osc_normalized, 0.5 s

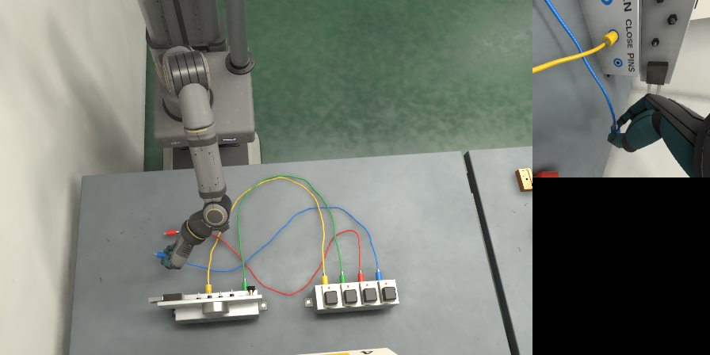R 523 -60 70, -19 -66 -73, 95 -30 2, 4, tips 13 27 104, 13 50 105, 6 37 54. Base. Camera 814 174 1282, -37 3 -93, 7 100 0

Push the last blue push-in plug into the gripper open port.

[-0.074, 0.197, 0.026, -0.066, -0.075, 0.779, 1.00, 0.000, 0.000, 0.000, 0.000, 0.000, 0.000, 0.000, 0.000, 0.000, 0.000, 0.000, 0.000]
